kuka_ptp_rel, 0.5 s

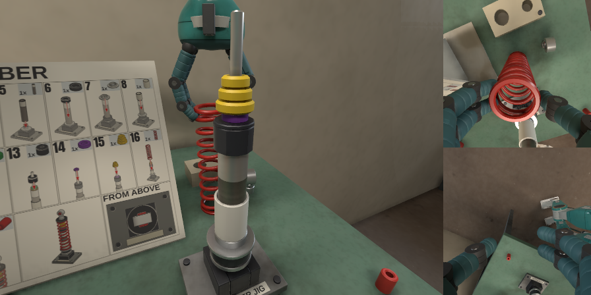R joints 108 99 -75 129 -65 93 69, 323 -300 307, -1 0 -100, -97 26 0, 46, tips 0 -32 145, 12 31 146, -12 31 147. L joints 94 58 -73 97 -84 89 -10, 485 166 196, -1 0 -100, 34 -94 0, 42, tips 0 30 145, 12 -28 146, -12 -29 146. Torso joints 472. Base. Head 22 25. Camera 194 34 277, 84 34 -42, 37 -93 0

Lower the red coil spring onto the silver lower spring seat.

R: GRIP(46.7)
L: PTP_REL {A1 1.97, A2 0.45, A3 1.14, A4 -0.17, A5 1.85, A6 2.23, A7 0.11}
L: GRIP(27.3)
